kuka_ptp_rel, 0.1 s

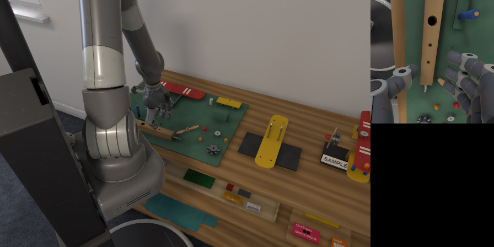R joints -62 27 -15 133 13 21 -8, 329 295 858, 5 3 -100, 83 56 6, 46, tips 0 -36 176, 30 33 178, 0 33 178, -30 34 178. Torso joints 772. Base. Camera -50 -518 1636, 40 63 -67, 84 -55 -2

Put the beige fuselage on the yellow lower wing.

PTP_REL {A1 -1.17, A2 0.38, A3 -0.49, A4 -0.35, A5 -0.09, A6 0.41, A7 1.32}
GRIP(45.7)
